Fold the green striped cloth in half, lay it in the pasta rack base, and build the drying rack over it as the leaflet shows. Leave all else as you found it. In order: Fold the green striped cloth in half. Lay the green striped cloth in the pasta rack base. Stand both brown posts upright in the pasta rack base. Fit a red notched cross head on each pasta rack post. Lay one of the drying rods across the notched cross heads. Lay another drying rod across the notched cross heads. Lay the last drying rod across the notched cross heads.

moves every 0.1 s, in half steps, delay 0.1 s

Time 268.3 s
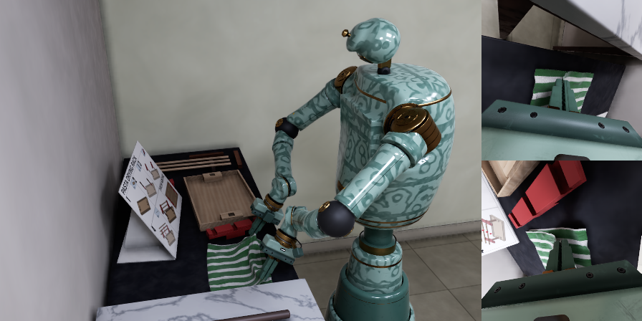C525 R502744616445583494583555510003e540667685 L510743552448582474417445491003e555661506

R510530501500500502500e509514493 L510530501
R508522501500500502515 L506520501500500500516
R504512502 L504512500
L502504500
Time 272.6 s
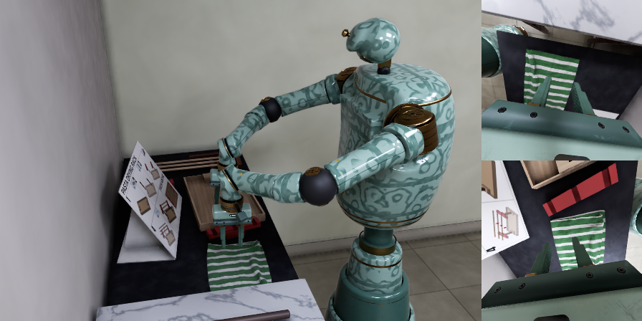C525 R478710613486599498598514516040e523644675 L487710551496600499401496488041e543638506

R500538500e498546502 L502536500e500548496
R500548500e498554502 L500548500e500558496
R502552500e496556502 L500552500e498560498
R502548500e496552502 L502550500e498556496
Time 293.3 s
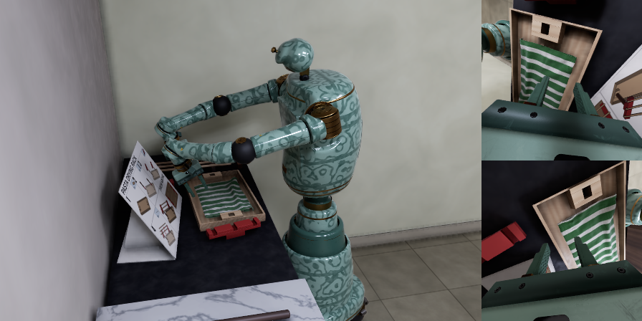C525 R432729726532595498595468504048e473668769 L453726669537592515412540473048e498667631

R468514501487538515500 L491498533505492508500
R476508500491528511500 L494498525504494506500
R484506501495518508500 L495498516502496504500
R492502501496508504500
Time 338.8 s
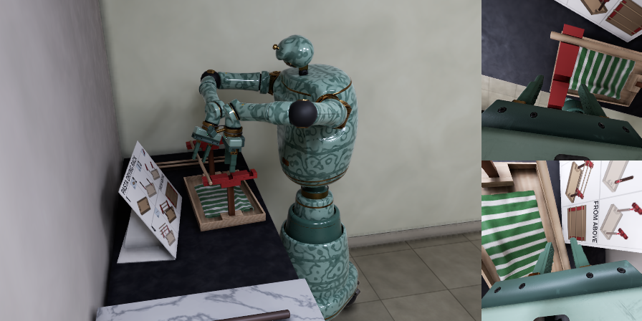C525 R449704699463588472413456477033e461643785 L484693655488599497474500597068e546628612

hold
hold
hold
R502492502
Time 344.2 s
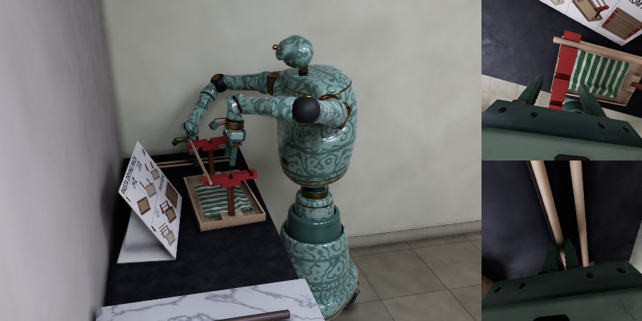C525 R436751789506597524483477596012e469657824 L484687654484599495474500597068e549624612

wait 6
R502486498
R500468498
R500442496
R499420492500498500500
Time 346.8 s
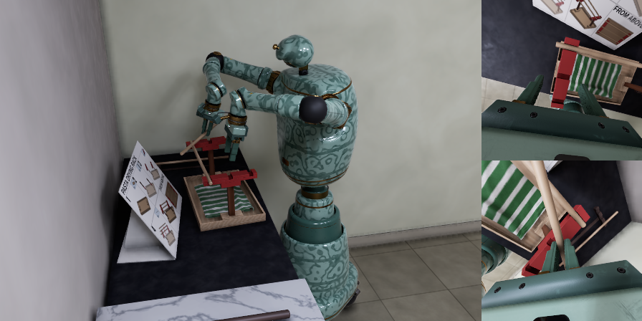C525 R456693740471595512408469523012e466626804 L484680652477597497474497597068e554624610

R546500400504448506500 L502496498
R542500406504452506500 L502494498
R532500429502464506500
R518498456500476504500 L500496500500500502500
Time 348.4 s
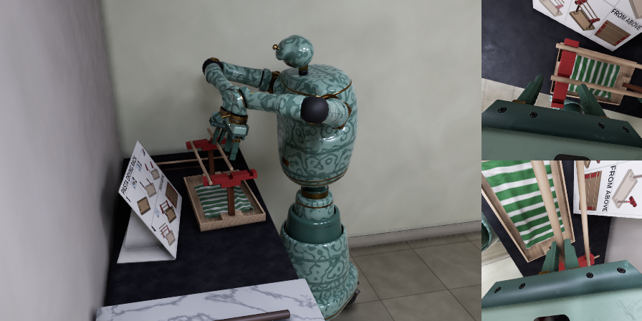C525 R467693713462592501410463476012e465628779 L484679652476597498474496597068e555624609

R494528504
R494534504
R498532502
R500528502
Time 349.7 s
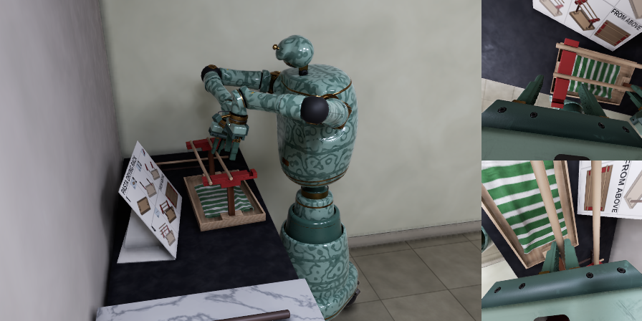C525 R466704714462593500410463476012e463636779 L484679652476597498474496597068e555624609

hold
R500500500
hold
hold
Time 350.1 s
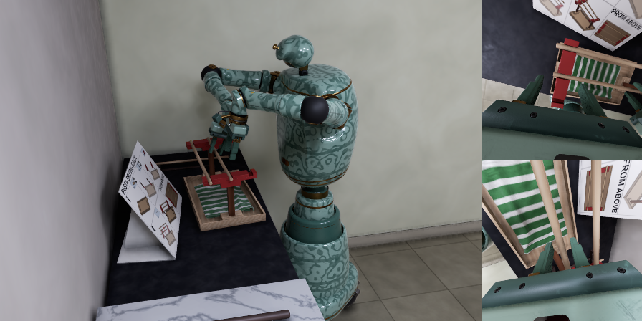C525 R466704713462593500410463476033e463636779 L484679652476597498474496597068e555624609

R502498500
R504486502
R506472501
R512454501
R516442501
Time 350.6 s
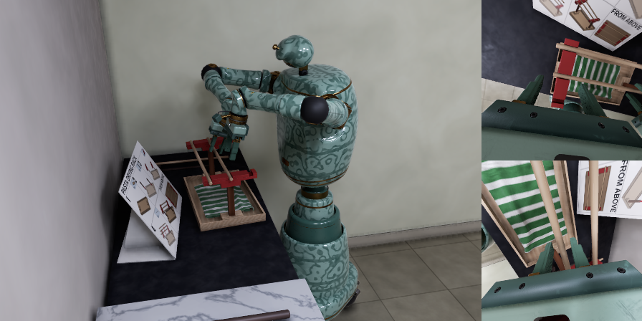C525 R466701714462593500410463476033e463634779 L484679652476597498474496597068e555624609

R514448501
R508466501
R504482500
hold
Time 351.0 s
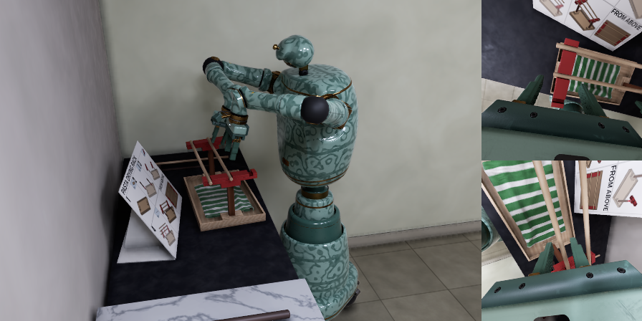C525 R469691714462593500410463476033e465626780 L484679652476597498474496597068e555624609

hold
hold
R493500513498506498497
R482500530496514496500
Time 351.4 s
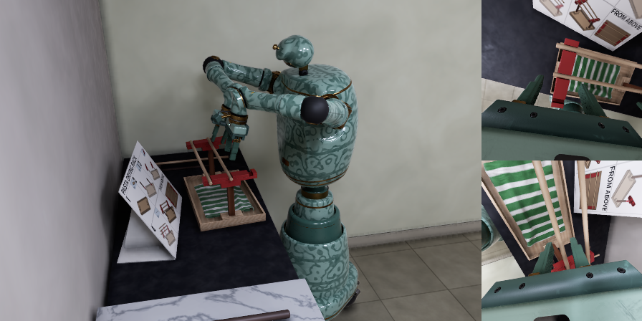C525 R469690714462593500410463476032e465626780 L484679652476597498474496597068e555624609

R466500555492524495500
R452500576489534493500
R443500589487542491500
R442502593487544489500
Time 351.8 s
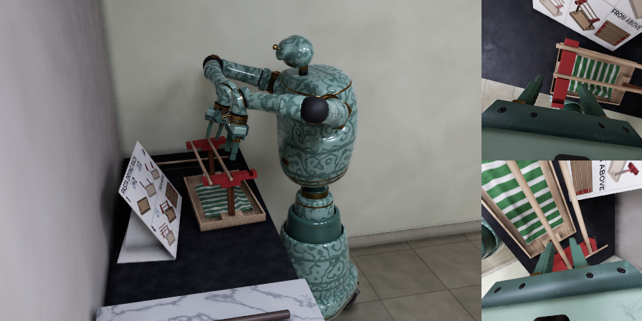C525 R461690726467594501406467497030e464627792 L484679652476597498474496597068e555624609

R442502595489544489500
R444504595489546491500
R447516591491546491500
R453532586495546488500
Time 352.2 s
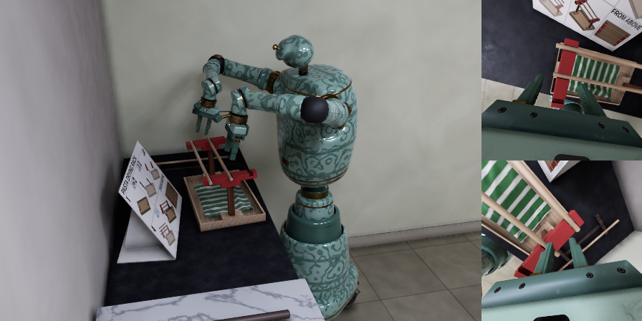C525 R448692748476597502409477535030e469633819 L484679652476597498474496597068e555624609

R463552581497548486500
R470568577499548484500
R474578574501548484500
R474580574501548486500
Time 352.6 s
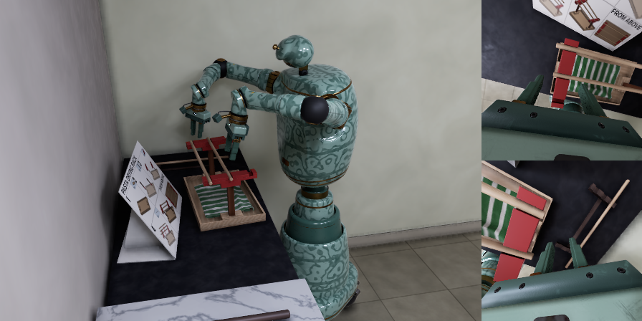C525 R442704763487599506422486561030e472639827 L484679652476597498474496597068e555624609

R474578574503548486500e510528521
R474578576505550486500e507526515
R474578574507550487500e505526510
R476578574507548487500e500528502
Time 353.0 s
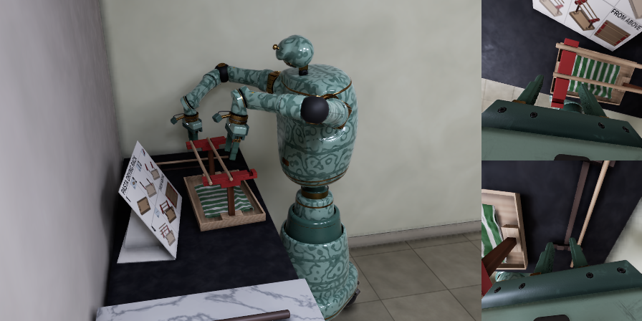C525 R436721779501599510448492585030e473646831 L484679652476597498474496597068e555624609

R476574570509546489500
R477570566509542489500
R484550547507530493500
R491532531506520496500
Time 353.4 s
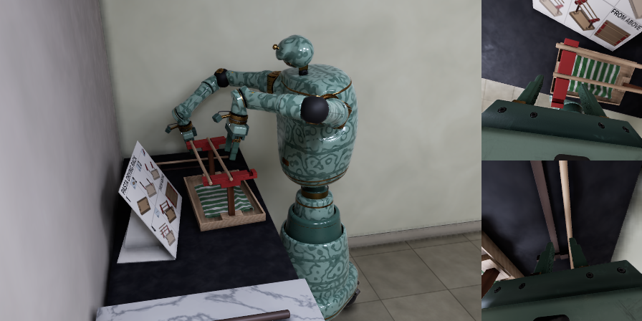C525 R431737794515598514478490597030e472653830 L484679652476597498474496597068e555624609

R495514514
hold
R500498500500500502500
hold
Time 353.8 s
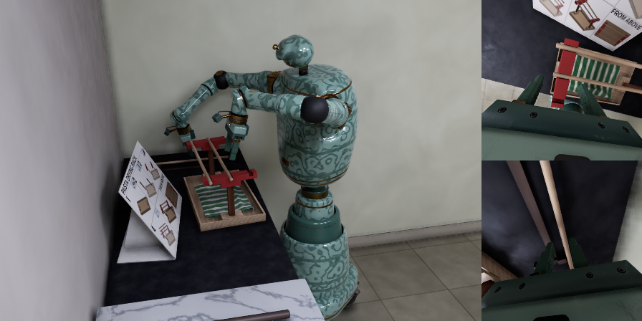C525 R430739796516598515482488598030e472654829 L484679652476597498474496597068e555624609

hold
R502504502
R502514506
R505526510
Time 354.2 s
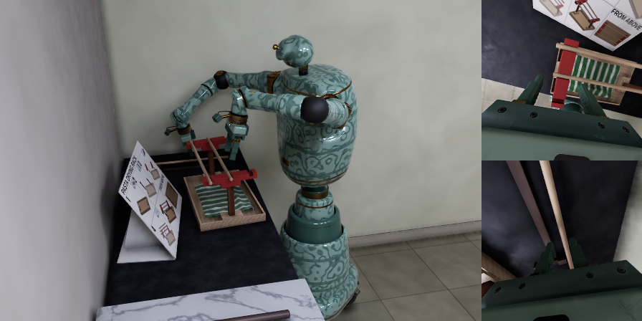C525 R430740797516598515482488598030e472655829 L484679652476597498474496597068e555624609

R507534509
R509538509
R507536507
R504528506500502500500
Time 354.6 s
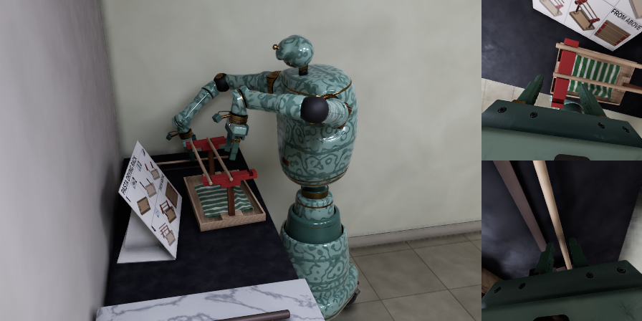C525 R432747799516598515482488598030e472657829 L484679652476597498474496597068e555624609

R504520504
hold
hold
hold
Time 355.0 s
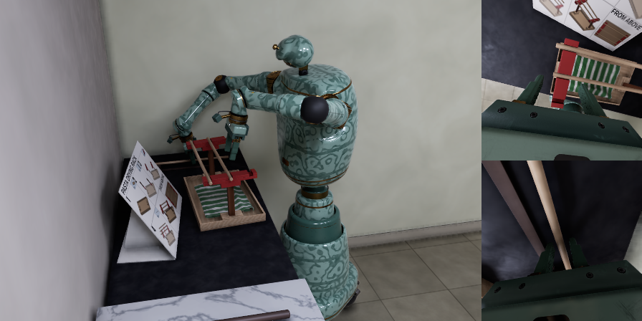C525 R432751799516598514483488598030e472660829 L484679652476597498474496597068e555624609

R500500500500500500470
hold
hold
hold
hold
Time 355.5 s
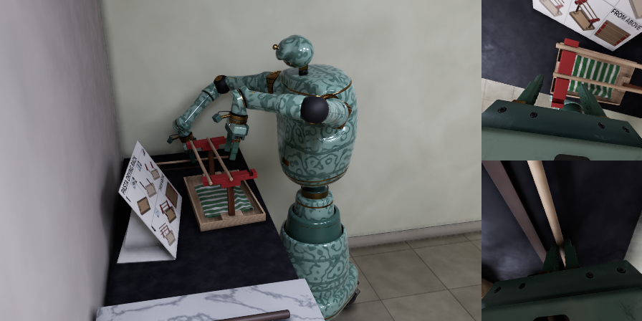C525 R432751799516598515483488598012e472660829 L484679652476597498474496597068e555624609

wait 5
R500484500
R500468498
R500440496e505468514
R500418494500498500500e507458517
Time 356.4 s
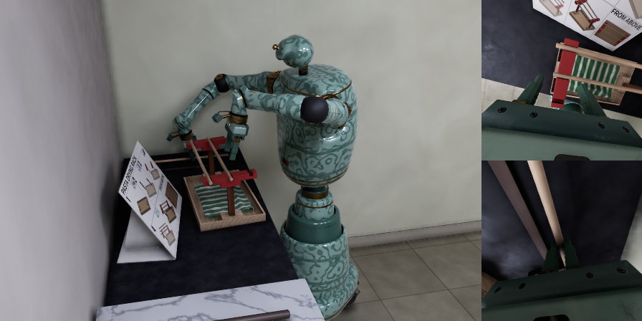C525 R432747799516598514483488598012e473658829 L484679652476597498474496597068e555624609

R504408482498492500500e507458515
R513410467496484500500e505462510
R524412450494476500500
R533416437494468499500
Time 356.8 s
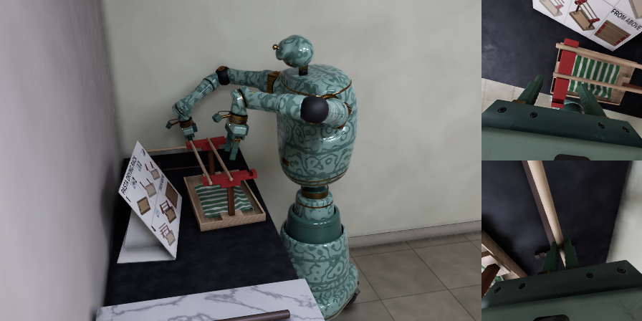C525 R433728794514598514475490596012e474650833 L484679652476597498474496597068e555623609

R538418429494466499500
R538420427494464500500
R538420425492464501500
R540420426492464501500
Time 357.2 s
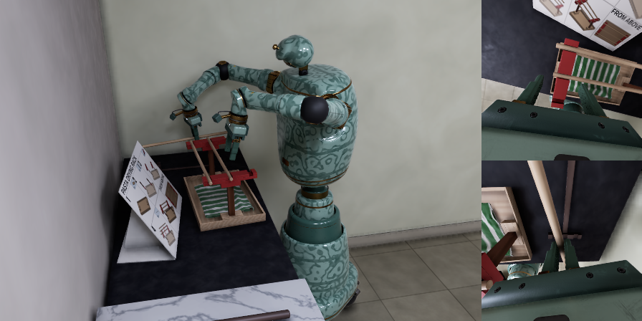C525 R441711779510599512452494588012e474643832 L484679652476597498474496597068e555624609

R542426426494464500500
R546434424496460500500e485460459 Le500500500
R554452419498454498500e482462449
R563468416498450498500
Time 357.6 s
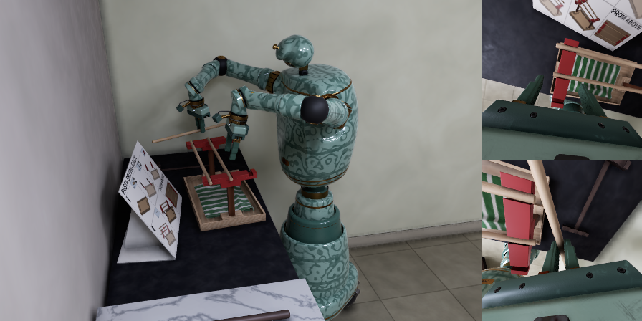C525 R451695761506599511426497567012e471633823 L484679652476597497474496597068e555624609

R569482416500448498500
R573486416500446498500
R575490415502444498500
R573492414502444498500
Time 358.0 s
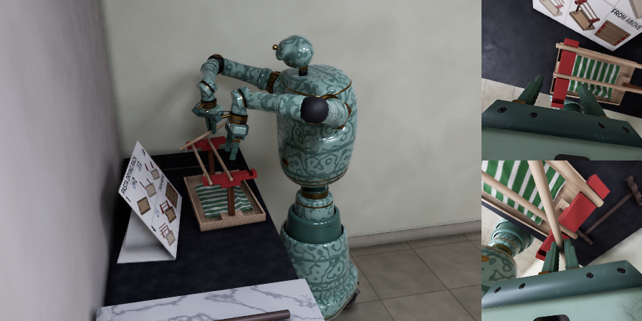C525 R464692745503599513408497539012e467631812 L484679652476597497474496597068e555624609

R573496414502444498500
R573498416504446498500
R569502418504448496500
R564504422504450496500
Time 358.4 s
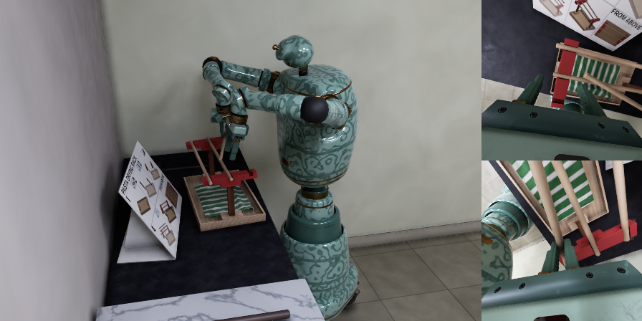C525 R479692727498599517400498499012e464629790 L484679652476597497474496597068e555624609

R549504442502462498500e510498425
R533502463500476498500e510496451
R515500483500490498500e504502478
R506500496
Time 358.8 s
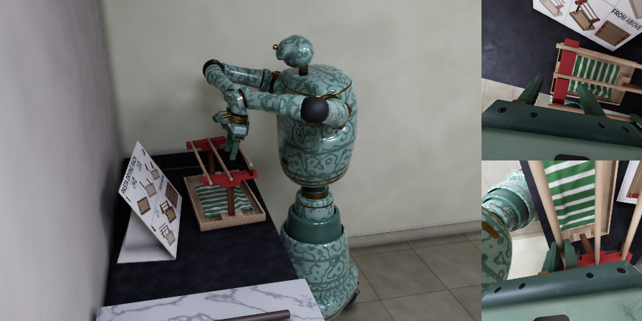C525 R488692716495598518403500475012e465628774 L484679652476597498474496597068e555623609

L500498500
hold
R500500500
R498506500
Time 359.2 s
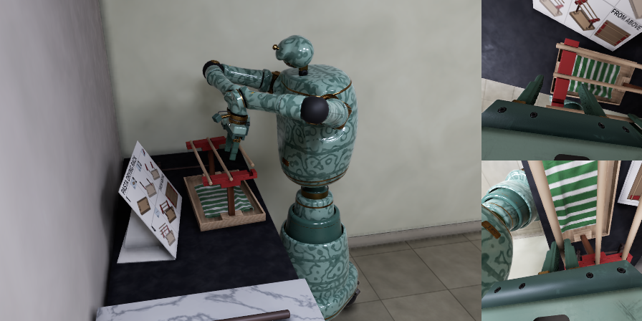C525 R488692716496598518403500474012e465629773 L484679652476597498474496597068e555624609

R496516502
R496524502498500500500
R496530502
R498530502
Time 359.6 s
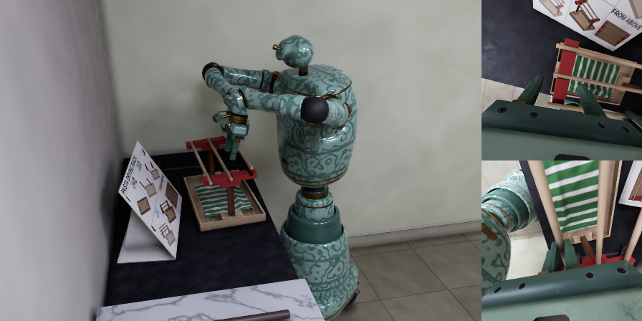C525 R487696716496598518403500474012e465632773 L484679652476597498474496597068e555624609

R500528500
R500522500
R502516500
R500508502
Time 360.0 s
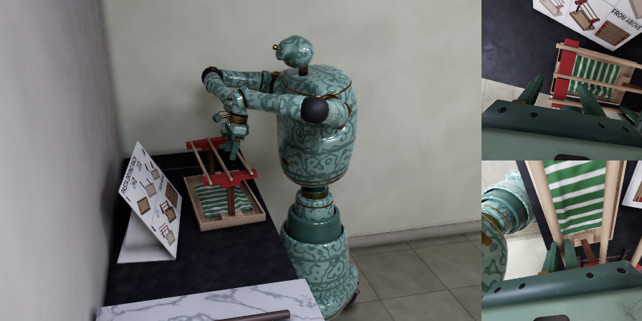C525 R487702716496598518403500474012e464636773 L484679652476597498474496597068e555624609

hold
R500500500
hold
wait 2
R502500502500500502521
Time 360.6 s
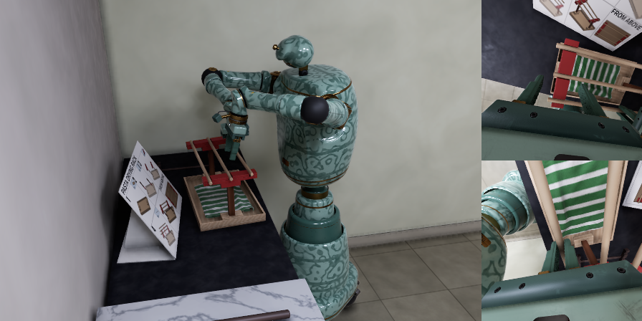C525 R487703716495598517403500474012e463637773 L484679652476597498474496597068e555624609

hold
hold
R500498500
hold
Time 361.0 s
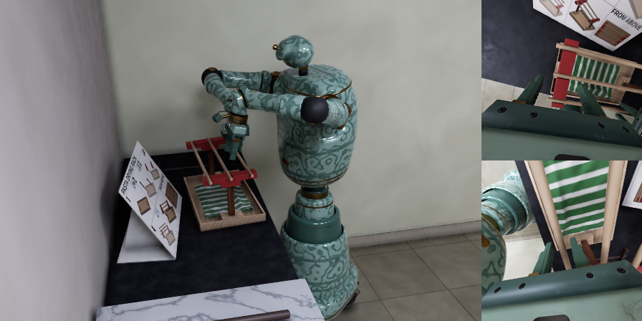C525 R487703716495598517403499474033e463637773 L484679652476597498474496597068e555624609

R500498500
R502490500
R502474498
R502450498
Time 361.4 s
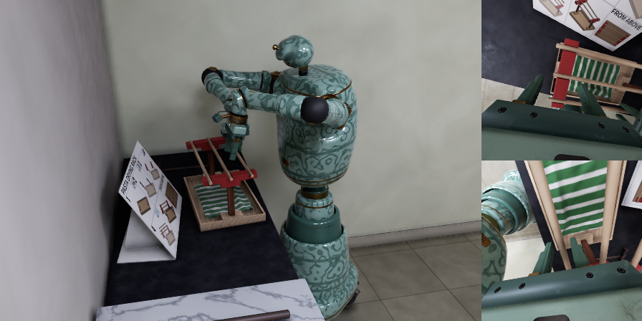C525 R487702716495598517403499474033e463637773 L484679652476597498474496597068e555624609

R502428498
R500414502
R497412508
R495424512
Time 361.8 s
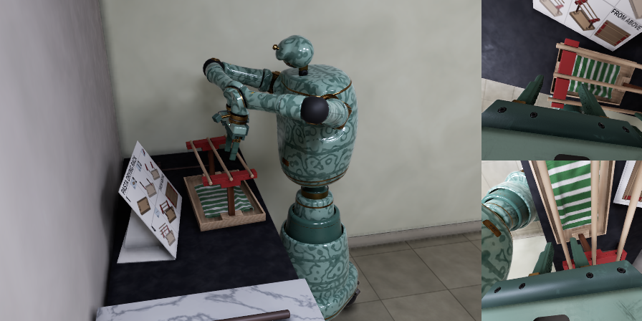C525 R487686716495598517403499474033e466627774 L484679652476597498474496597068e555624609

R495446510
R499472508
hold
R500498502
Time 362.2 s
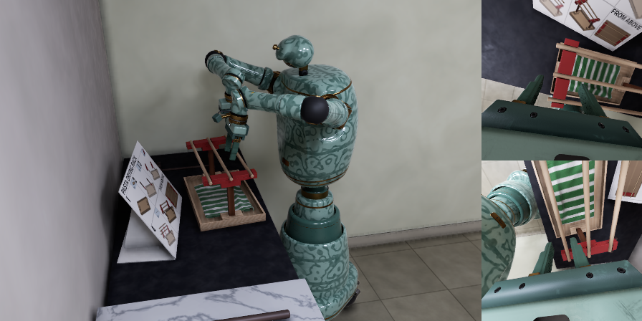C525 R486677718495598517403499474033e468619777 L484679652476597498474496597068e555624609

hold
hold
hold
hold
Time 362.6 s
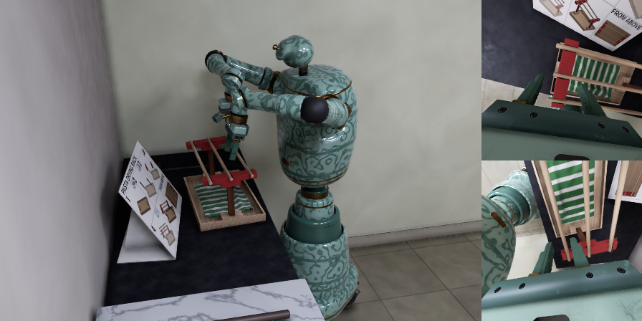C525 R486677718495598517403499474033e468619777 L484679652476597498474496597068e555624609

hold
hold
hold
hold
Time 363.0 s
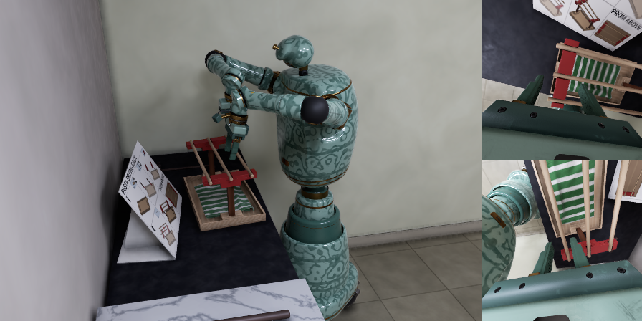C525 R486677718495598517403499474033e468619777 L484679652476597498474496597068e555624609

done
